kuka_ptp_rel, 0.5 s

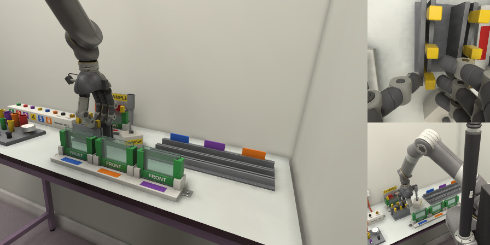R joints -61 43 -28 105 20 38 -10, 507 347 90, 12 3 -99, 95 28 12, 21, tips 0 -23 176, 30 22 178, 0 21 179, -30 22 178. Torso joints 820. Camera 120 -325 328, 76 58 -30, 62 -78 7

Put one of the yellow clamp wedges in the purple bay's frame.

GRIP(8.5)
SET_thumb({thumb_x 0.0, thumb_y 6.9, thumb_z -1.9})
SET_index({index_x 0.0, index_y -4.8, index_z -1.6})
SET_middle({middle_x 0.0, middle_y -7.4, middle_z -1.7})
SET_ring({ring_x 0.0, ring_y -5.7, ring_z -0.9})
